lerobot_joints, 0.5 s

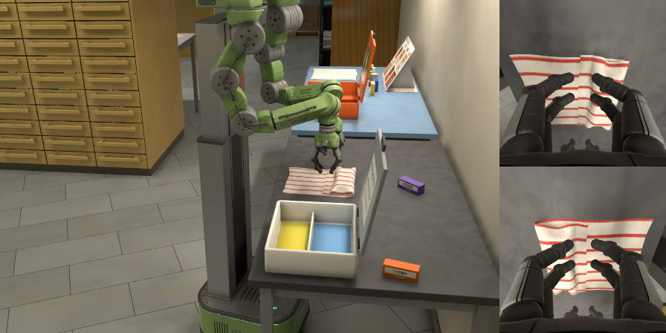R joints -26 -31 41 95 132 132 -32, 339 -72 99, 0 0 -100, -99 -17 0, 25, tips 18 -21 147, 18 20 146, -18 20 147, -18 -21 147. L joints -23 -31 30 108 129 135 -18, 311 101 100, 0 0 -100, 99 17 0, 25, tips 18 20 147, 18 -21 146, -18 -21 147, -18 21 147. Torso joints 845. Base. Camera 790 -1925 939, -35 85 -40, 93 37 -3
{"right_j1.pos": -26.0, "right_j2.pos": -30.9, "right_j3.pos": 41.1, "right_j4.pos": 94.7, "right_j5.pos": 131.8, "right_j6.pos": 131.8, "right_j7.pos": -32.1, "right_grip.pos": 20, "right_thumb_x.pos": 18.5, "right_thumb_y.pos": -20.6, "right_thumb_z.pos": 146.7, "right_index_x.pos": 18.4, "right_index_y.pos": 20.3, "right_index_z.pos": 146.4, "right_middle_x.pos": -18.4, "right_middle_y.pos": 20.4, "right_middle_z.pos": 146.5, "right_ring_x.pos": -18.4, "right_ring_y.pos": -20.6, "right_ring_z.pos": 146.6, "left_j1.pos": -22.9, "left_j2.pos": -31.5, "left_j3.pos": 29.9, "left_j4.pos": 108.4, "left_j5.pos": 129.4, "left_j6.pos": 135.2, "left_j7.pos": -17.8, "left_grip.pos": 20, "left_thumb_x.pos": 18.4, "left_thumb_y.pos": 20.4, "left_thumb_z.pos": 146.6, "left_index_x.pos": 18.4, "left_index_y.pos": -20.9, "left_index_z.pos": 146.1, "left_middle_x.pos": -18.4, "left_middle_y.pos": -20.8, "left_middle_z.pos": 146.6, "left_ring_x.pos": -18.4, "left_ring_y.pos": 20.7, "left_ring_z.pos": 147.0, "t1.pos": 844.7, "forward.pos": 0.0, "left.pos": 0.0, "turn_left.pos": 0.0}

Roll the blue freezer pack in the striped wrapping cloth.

{"right_j1.pos": -35.1, "right_j2.pos": -48.5, "right_j3.pos": 36.2, "right_j4.pos": 113.9, "right_j5.pos": 134.9, "right_j6.pos": 127.1, "right_j7.pos": -19.9, "right_grip.pos": 20, "right_thumb_x.pos": 18.5, "right_thumb_y.pos": -21.0, "right_thumb_z.pos": 147.3, "right_index_x.pos": 18.4, "right_index_y.pos": 20.7, "right_index_z.pos": 146.1, "right_middle_x.pos": -18.4, "right_middle_y.pos": 20.3, "right_middle_z.pos": 146.5, "right_ring_x.pos": -18.4, "right_ring_y.pos": -21.0, "right_ring_z.pos": 146.7, "left_j1.pos": -45.4, "left_j2.pos": -43.2, "left_j3.pos": 22.8, "left_j4.pos": 123.9, "left_j5.pos": 132.8, "left_j6.pos": 130.3, "left_j7.pos": 8.0, "left_grip.pos": 20, "left_thumb_x.pos": 18.4, "left_thumb_y.pos": 20.6, "left_thumb_z.pos": 147.1, "left_index_x.pos": 18.4, "left_index_y.pos": -21.0, "left_index_z.pos": 146.0, "left_middle_x.pos": -18.4, "left_middle_y.pos": -20.9, "left_middle_z.pos": 146.6, "left_ring_x.pos": -18.4, "left_ring_y.pos": 20.6, "left_ring_z.pos": 147.0, "t1.pos": 844.5, "forward.pos": 0.0, "left.pos": 0.0, "turn_left.pos": 0.0}
